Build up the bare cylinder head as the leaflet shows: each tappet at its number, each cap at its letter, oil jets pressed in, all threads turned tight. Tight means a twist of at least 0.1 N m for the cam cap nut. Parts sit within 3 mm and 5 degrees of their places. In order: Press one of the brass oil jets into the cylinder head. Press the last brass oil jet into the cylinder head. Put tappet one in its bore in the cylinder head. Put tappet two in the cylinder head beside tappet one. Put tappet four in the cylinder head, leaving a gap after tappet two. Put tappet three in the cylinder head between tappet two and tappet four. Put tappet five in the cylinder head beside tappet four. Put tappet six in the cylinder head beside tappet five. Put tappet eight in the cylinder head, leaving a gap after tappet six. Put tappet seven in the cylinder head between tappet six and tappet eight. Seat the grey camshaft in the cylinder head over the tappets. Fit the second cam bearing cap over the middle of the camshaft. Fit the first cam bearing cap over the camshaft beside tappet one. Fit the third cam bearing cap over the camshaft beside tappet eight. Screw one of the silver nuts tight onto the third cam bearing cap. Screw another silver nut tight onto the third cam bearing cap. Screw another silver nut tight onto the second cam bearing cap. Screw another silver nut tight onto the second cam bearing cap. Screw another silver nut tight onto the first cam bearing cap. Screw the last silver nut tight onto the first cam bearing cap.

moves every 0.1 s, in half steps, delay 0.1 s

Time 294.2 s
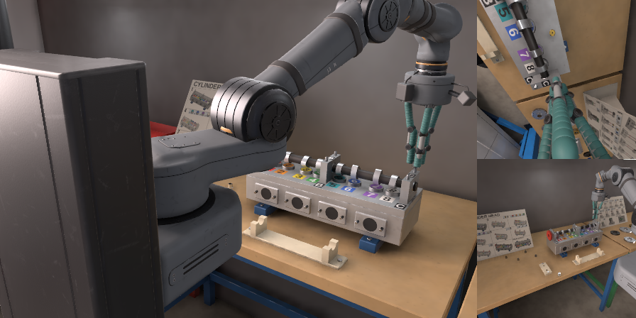C519 R606581483499600500518500598012e560500448

R500508500501500498500
R500506500
hold
hold
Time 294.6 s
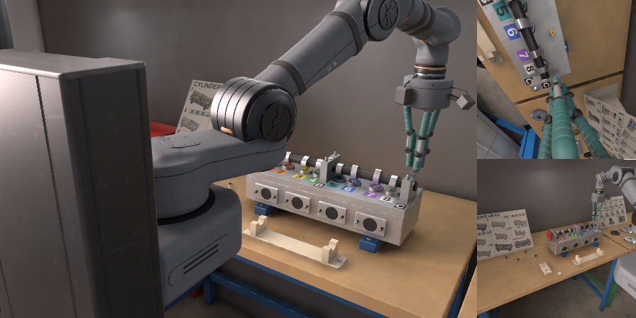C519 R606582483499600500518500598012e560499448

R500500503500548500500
R500500503500598500500
R500500503500616500500
R500500503500616500500
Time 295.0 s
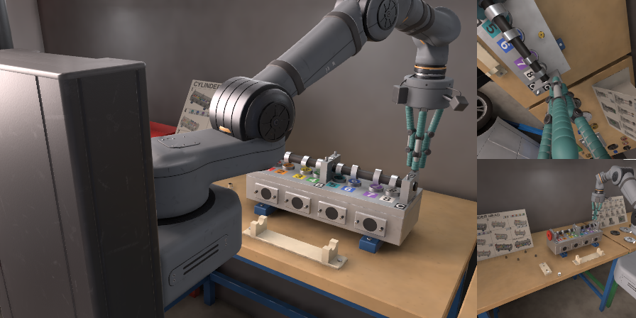C519 R606582483499600500552500586012e560499449

R502500501500616500500
R502500501500616500500
R500500503500616497500
R500500503500616497500
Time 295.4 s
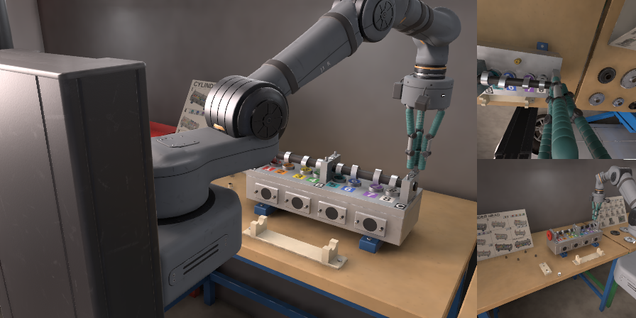C519 R606582483499600500599501516012e559500450

R502500501500618500500e491512511
R502500501500618500500
R502500501500616497500
R502500501500616497500
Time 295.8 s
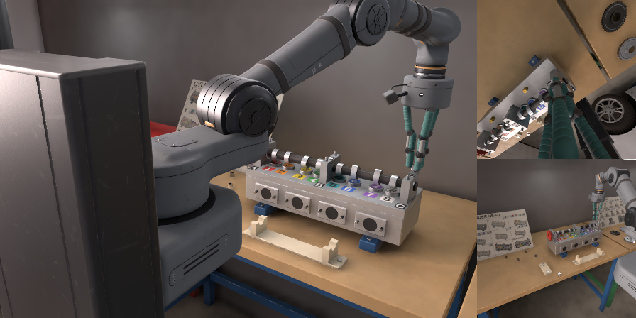C519 R606582483499600499575500434012e557502453

R502500501501616498500
R500500500500616500500
R500500500498616499500
R500500500500616497500
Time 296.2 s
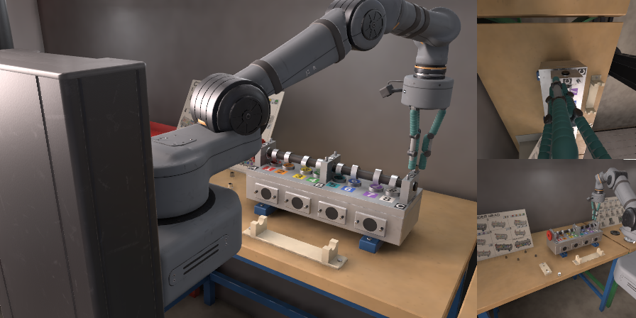C519 R606583483499600499498499400012e557504454

R500500500500616497500e492522509
R500502500498616499500
R500502500498616499500
R500502500501616498500
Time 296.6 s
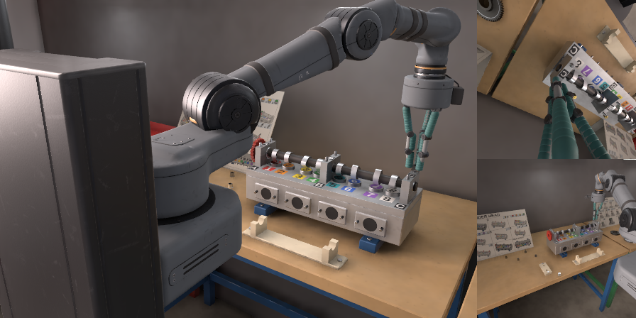C519 R606583483498600499422498438012e556509456

R500502500501616498500
R499502502498618499500
R499502502498616499500
R499502502500616500500e503530505
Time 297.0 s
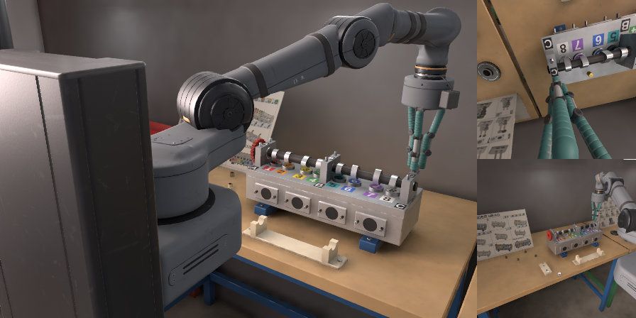C519 R606583483499600500402499521012e555512456

R499502502500616500500
R500502500500608500510
R499502502500570500507
R499500502500520500500
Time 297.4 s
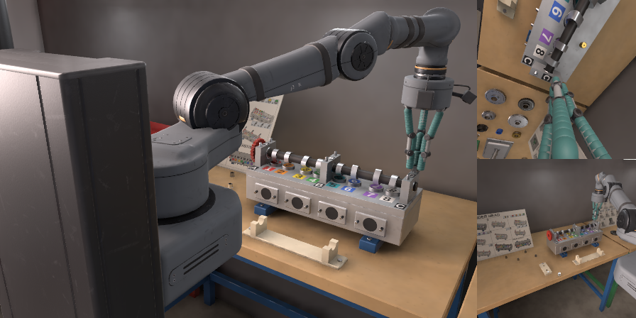C519 R606583483499600500451499587012e555518457

R500500500500458500500
R501500498500408500500
R501500498499386502500
R502498501500384500500
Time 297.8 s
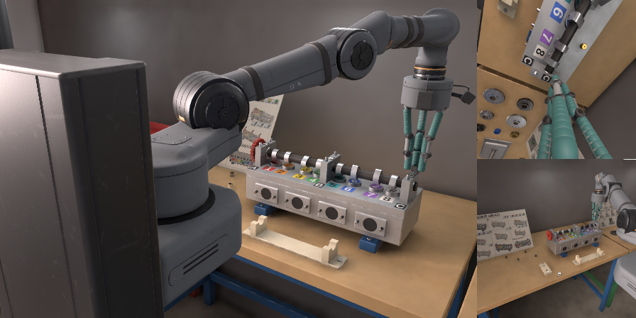C519 R606583483499600500433499574019e555516457

R502500501502386501500
R500500500502384501500e501484496
R501498498500384500500
R500500500500386500500
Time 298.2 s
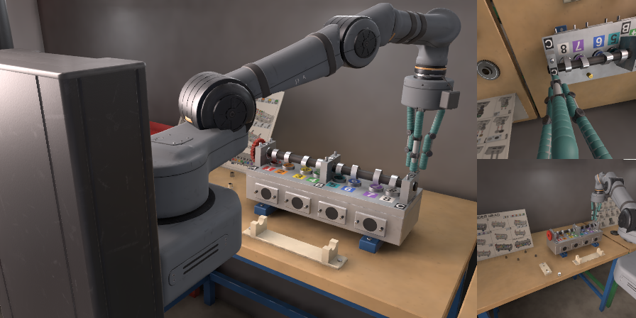C519 R606583483498600500400498496019e555511456

R500500500500384500500
R500500500502384501500
R500498500500384503500
R500500500499384502500
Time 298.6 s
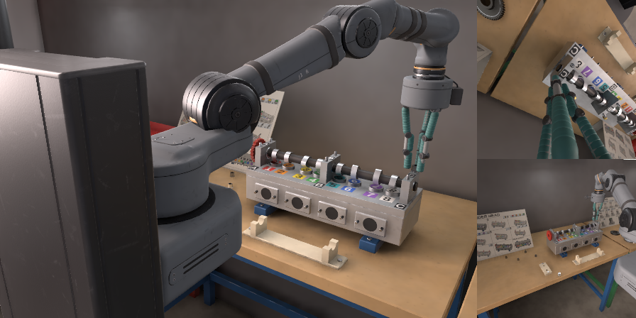C519 R606583483499600499438499421019e555507455

R500500500502384501500
R500500500502384501500
R501498498502384501500
R500500500500384500500
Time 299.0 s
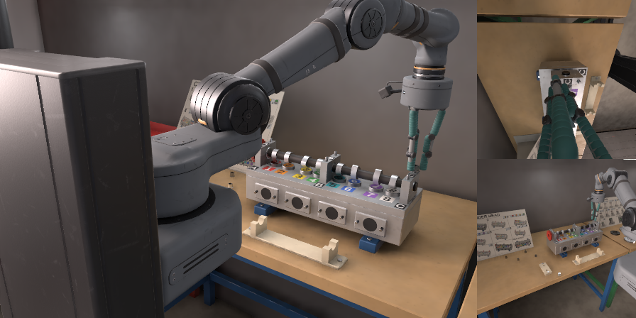C519 R606583483499600499521499402019e556503454

R500500500500384500500
R499500502500384503500
R500500500500386503500
R503500500500386500500
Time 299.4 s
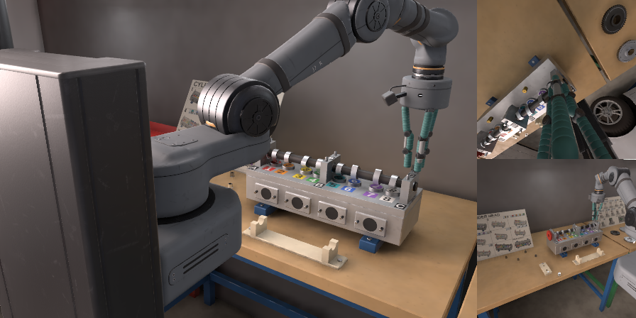C519 R606583483500600499589500454019e557500452

R500500500500384500500
R499500502500384503500
R500500500500384503500
R501500498500392500500
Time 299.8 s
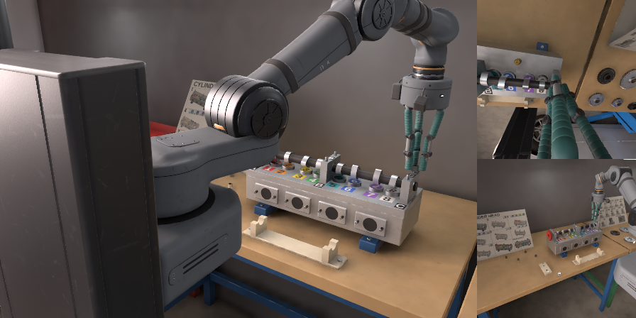C519 R606583483500600500593500538019e559499450

R500500500500432500500
hold
hold
R500500500500500500500
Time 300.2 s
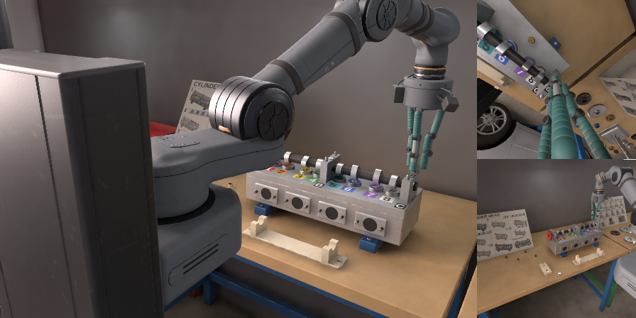C519 R606583483499600500562500579019e560499449

hold
R500500500500500500487
R500500500500502500500
R500500500500512500500
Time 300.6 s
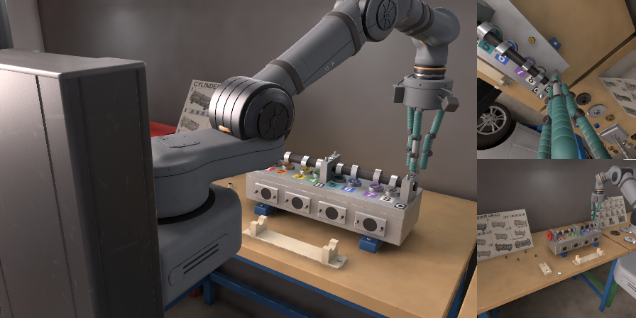C519 R606583483499600500561500579018e560499449

R502500501501552498500
R500500503501592498500
R502500501500612500500e491506513
R502500501500614500500
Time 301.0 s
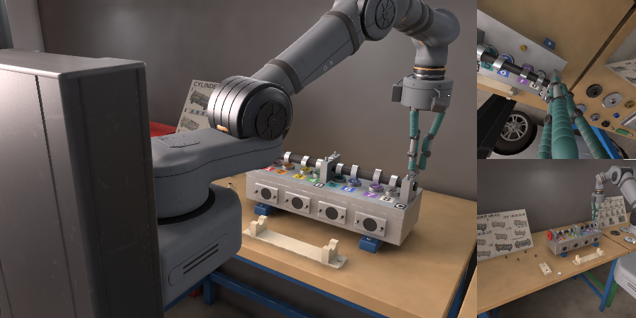C519 R606583483500600500586500551012e559499449

R500500503498614499500
R502500501500616497500
R502500501501616498500
R502500501501614498500
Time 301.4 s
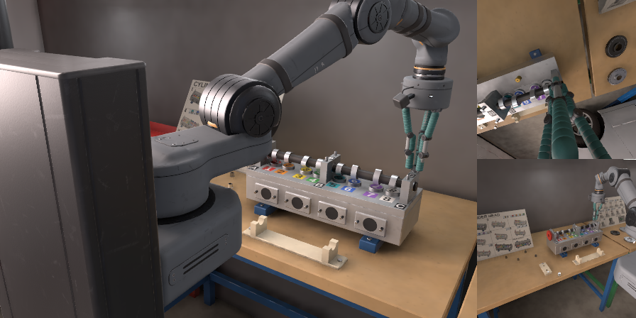C519 R606583483499600499595500468012e558501452

R502500501498614499500
R502500501498614499500
R502500501500616497500
R500500500500614497500
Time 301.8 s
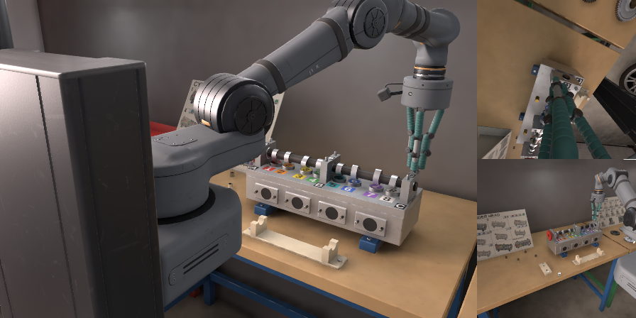C519 R606583483499600499537499407012e557503454

R500500500500616497500
R500500500501616498500e494520508
R500500500501616498500
R500500500498616499500
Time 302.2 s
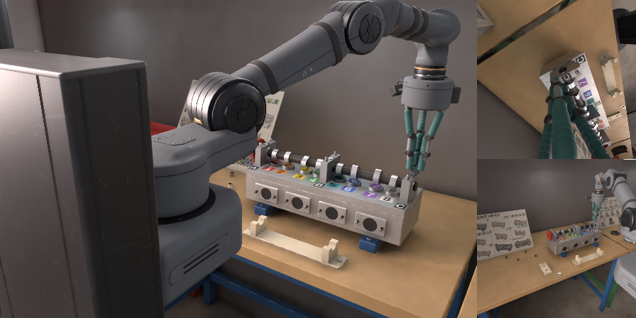C519 R606583483498600499453499412012e556506455

R500500500498614499500
R500500500498614499500
R499500502498616499500
R499500502498616499500
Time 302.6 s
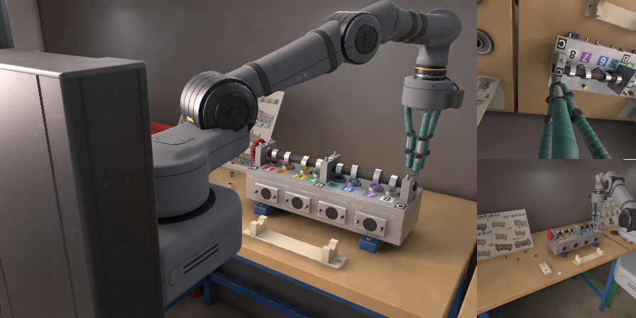C519 R606583483498600500402498479012e556510456

R499500502500614497500
R499500502500614497500e495528506
R500500500500614500500
R500500500500608500510
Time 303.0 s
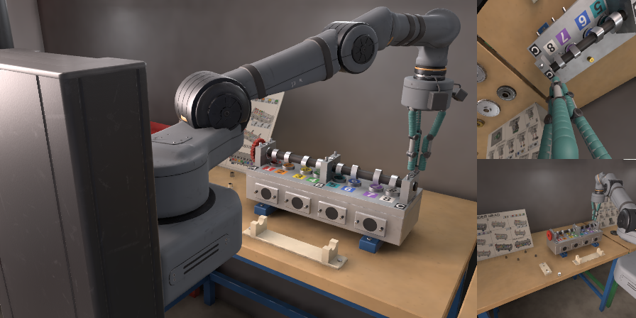C519 R606583483499600500421499561012e555515457

R499500502500570500507
R499500502500520500500
R499500502500458500500
R499500502500408500500
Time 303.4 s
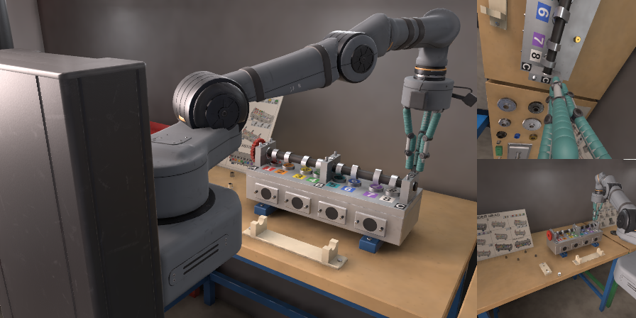C519 R606583483499600500461499592012e555518457

R500500500500388500500
R503498497500384500500
R501500498500382503500
R501500498500384503500e507484495
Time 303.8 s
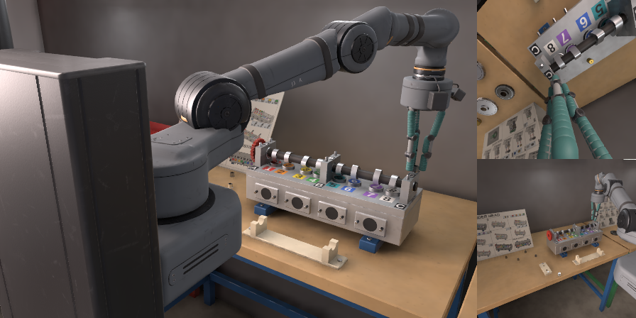C519 R606583483499600500408499539019e555513457

R502500501502384501500
R499500502502384501500
R500498500500384500500
R501498498500384500500
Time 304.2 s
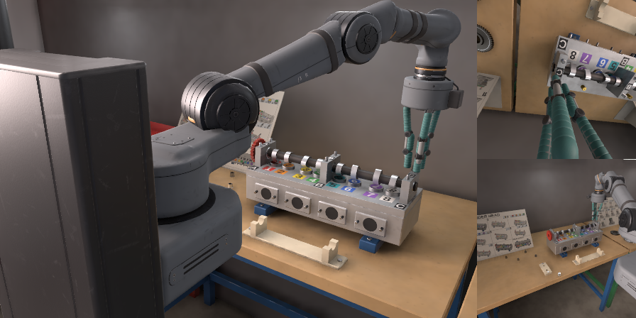C519 R606583483498600499411498454019e556509456

R502500501502384501500
R500500500502386501500
R501500498502386501500
R500500500502384501500e502490494
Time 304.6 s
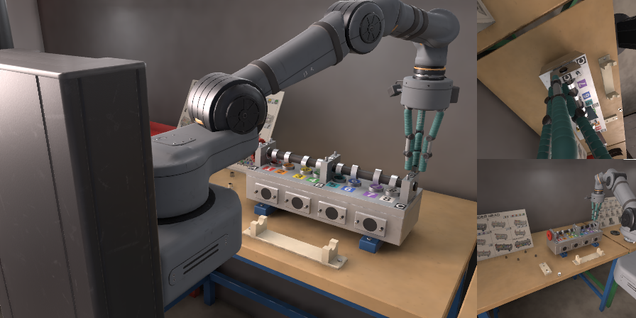C519 R606583483499600499478499403019e556504455

R500500500500384500500
R499500502500384500500
R500500500500386503500
R501500498500384503500
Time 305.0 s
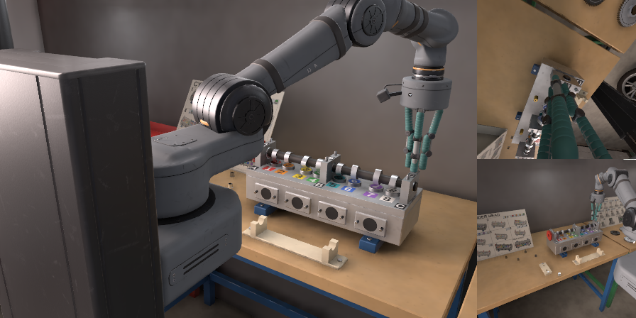C519 R606583483500600499560499420019e556501453

R501500498499384502500
R499498502500384500500
R499500502502384501500
R500500500502384501500
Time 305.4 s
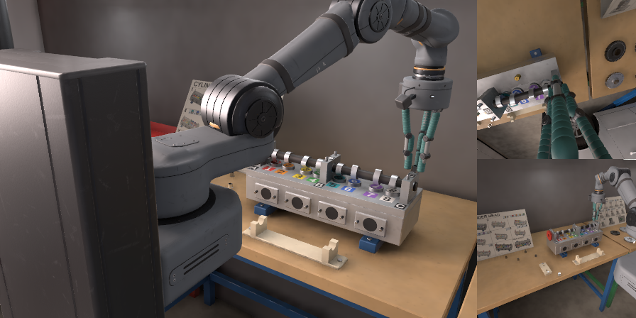C519 R606583483500600499600500495019e558500451

R501500498499384502500
R500500500500394500500
R499500502502432501500
hold
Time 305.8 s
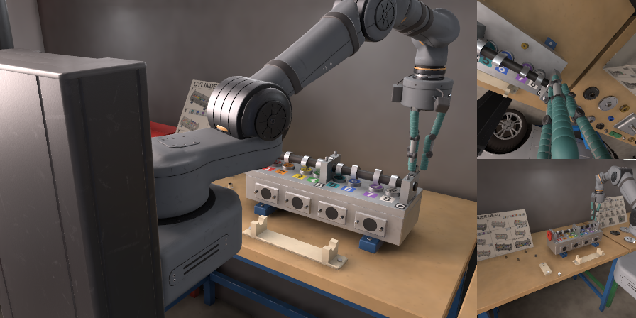C519 R606583483500600500570500572019e559499449

R500500500500498500500
hold
hold
R501500498500502500487
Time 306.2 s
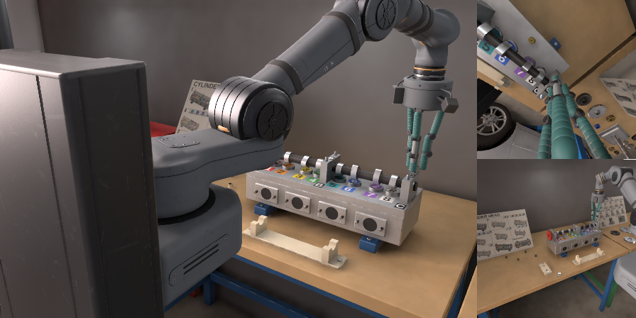C519 R606583483499600500562500579019e559499449

R503500500500512500500
R502500501500552500500
R500500503500592500500
R500500503498612499500
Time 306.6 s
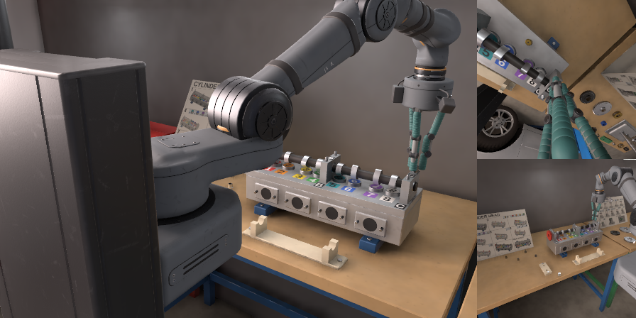C519 R606583483499600500574501567013e560499449

R500500503498616499500
R502500501501616498500
R502500501501614498500
R502500501500614497500
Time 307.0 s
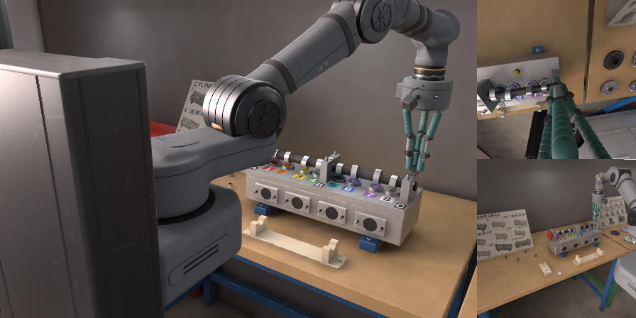C519 R606583483499600500599501488012e558500451

R502500501498614499500e491514513
R502500501498614499500
R502500501500614497500
R500500500500616497500
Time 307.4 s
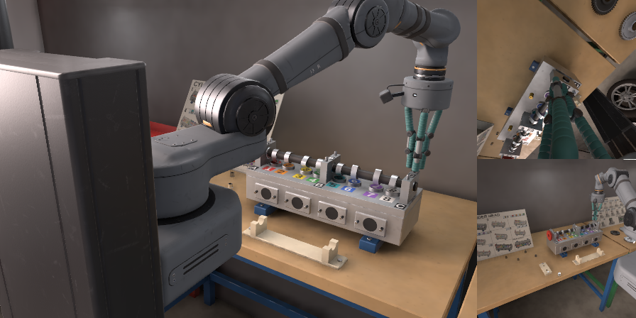C519 R606583483499600499556500417012e557503453

R500500500501616498500
R500500500501614498500
R500500500498614499500
R500500500498616499500
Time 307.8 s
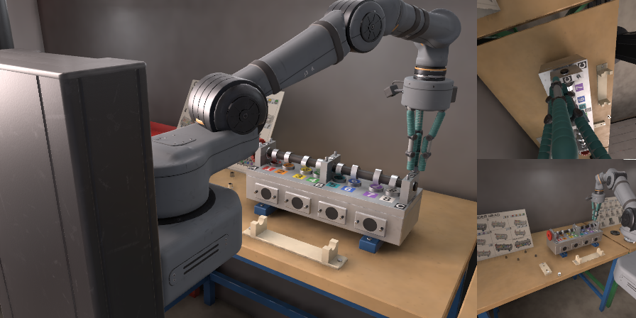C519 R606583483499600500473499404012e556505454

R500500500498616499500e494522508
R500500500500614497500
R500500500500614497500
R500500500498616499500
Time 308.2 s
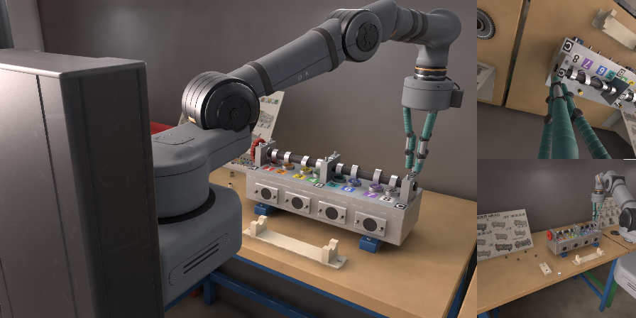C519 R606583483498600500409498458012e555509456

R499500502500614500500
R499500502500614500500e499528504
R499500502498616499500
R499500502498616499500
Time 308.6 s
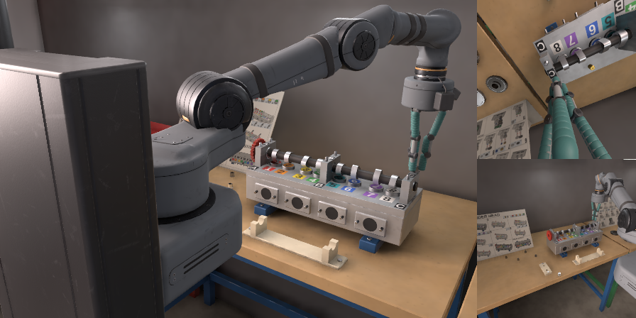C519 R606583483498600500409498542012e555514456

R500500500500606500510
R500500500500568500507
R500502500500520500500
R499502502500458500500
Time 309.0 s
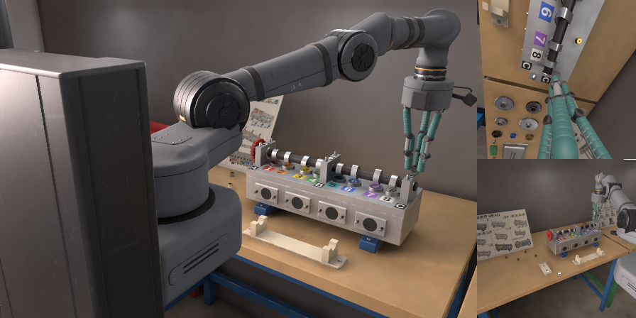C519 R606583483498600500460499592020e555518457

R500500500500408500500
R500498500500388500500
R500498500500384500500
R501500498502384501500e500486494
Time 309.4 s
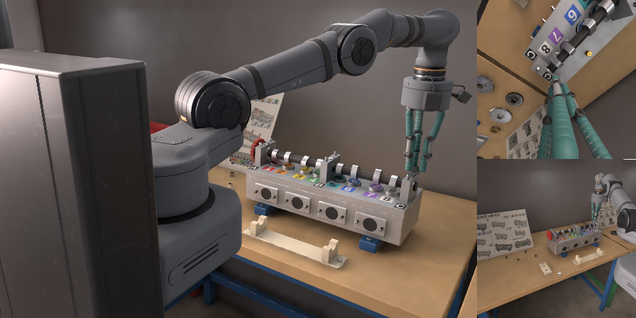C519 R606583483499600500418499558019e555514457

R500500500502384501500
R500500500500386500500
R500500500500384500500
R500500500499384502500
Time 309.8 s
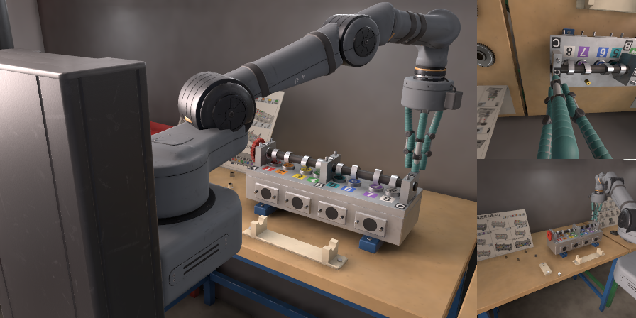C519 R606583483499600500403499475019e555510456

R500500500500384503500
R502500501502386501500
R501498498502386501500
R500498500502384501500
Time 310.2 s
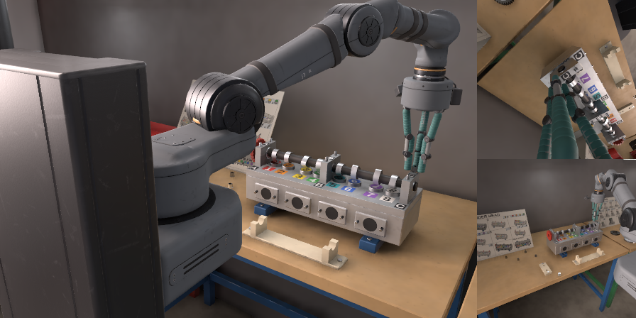C519 R606584483499600499457499410019e556506455

R500500500500384500500
R500500500500384500500
R499500502500384503500
R500500500500386503500
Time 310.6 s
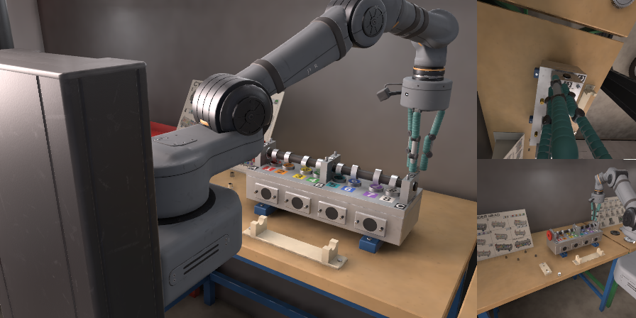C519 R606583483500600499542499409019e556502453

R501500498502384501500
R500500500502384501500
R500500500500384500500
R502500501500384500500
